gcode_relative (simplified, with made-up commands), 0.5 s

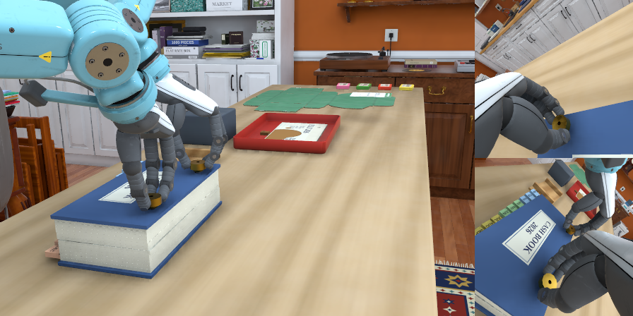R 555 -90 90, 0 0 -100, 4 100 0, 18, tips 15 31 124, 24 63 125, 7 64 125. L 556 72 92, 0 0 -100, -89 -47 0, 18, tips 15 -32 124, 24 -65 125, 6 -64 125. Base. Camera 835 -640 309, -27 92 -27, 96 28 -2

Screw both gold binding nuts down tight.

T1 G91 G1 X-1.1 Y0.7 Z0.1 A0.1 B0.0 C-36.6 S3.3
T2 G91 G1 X-0.9 Y0.7 Z0.0 A0.4 B0.2 C-36.6 S2.8
T2 M100 (thumb) 0.4 -1.2 -0.9
T2 M100 (middle) 0.0 0.7 -0.7
